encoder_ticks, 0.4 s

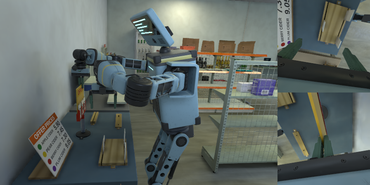R joints 105 6 -79 55 -93 101 139, 569 -47 330, 1 2 -100, 100 0 1, 4. L joints 99 52 -79 117 94 -100 -25, 398 234 293, -1 0 -100, -100 0 1, 110. Torso joints 505. Base. Camera 313 1137 619, -11 -96 -26, -99 10 4
3238,2120,1152,2679,991,3193,3632,4,3178,2639,1153,3374,3121,914,1764,110,505,0,0,2048

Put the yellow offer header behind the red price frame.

3223,2103,1137,2662,979,3185,3628,0,3178,2639,1153,3374,3121,914,1764,110,505,0,0,2048
